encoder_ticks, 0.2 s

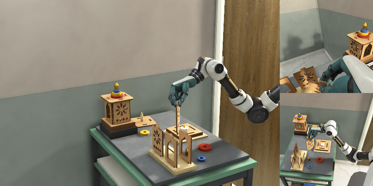R joints 35 18 110 34 -87 48, 597 -227 220, 24 63 -74, 94 -34 1, 1, tips 15 40 124, 23 55 126, 7 55 125, -10 38 59, -21 39 53. Torso joints 323. Base. Camera 919 1224 748, -10 -95 -31, -99 12 -2
2451,2255,3298,2434,1057,2599,1,15,40,124,23,55,126,7,55,125,-10,38,59,-21,39,53,323,0,0,2048

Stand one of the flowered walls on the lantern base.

2419,2218,3351,2302,1042,2671,0,18,60,116,22,46,122,6,45,120,-10,38,58,-20,39,53,323,0,0,2048
